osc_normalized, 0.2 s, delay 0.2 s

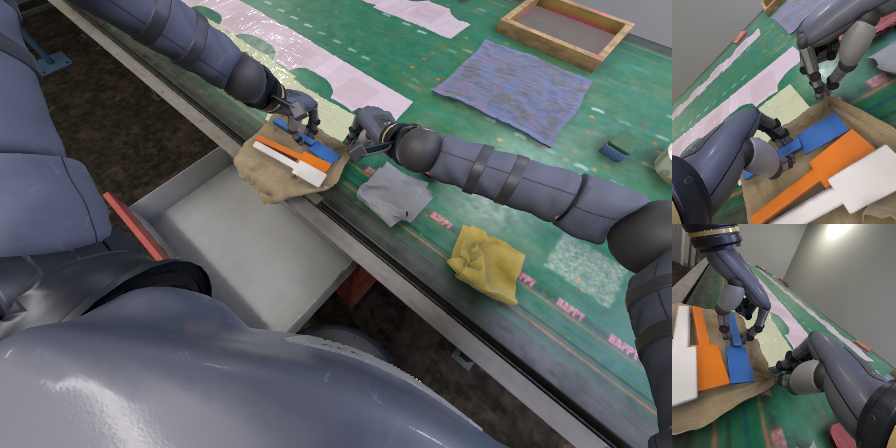R 558 163 877, 18 41 -89, 74 54 40, 0, tips 13 39 125, 25 48 125, 3 46 125, -10 43 56, -22 42 51. L 535 277 869, -1 -1 -100, -96 28 1, 14, tips 15 -32 124, 23 -61 125, 6 -61 125, -10 -42 56, -22 -42 51. Base. Head 22 62. Camera 110 25 1347, 43 18 -88, 38 -93 0

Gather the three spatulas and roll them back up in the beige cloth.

[0.000, 0.000, 0.000, 0.000, 0.000, 0.000, 1.00, 0.000, 0.000, 0.000, 0.000, 0.000, 0.000, 0.000, 0.000, 0.000, 0.000, 0.000, 0.000, 0.000, 0.000, 0.000, 0.004, -0.001, 0.039, -0.007, -0.002, 0.006, 0.99, 0.000, 0.000, 0.000, 0.000, 0.000, 0.000, 0.000, 0.000, 0.000, 0.000, 0.000, 0.000, 0.000, 0.000, 0.000, 0.000, 0.000, 0.000, 0.000, 0.000]
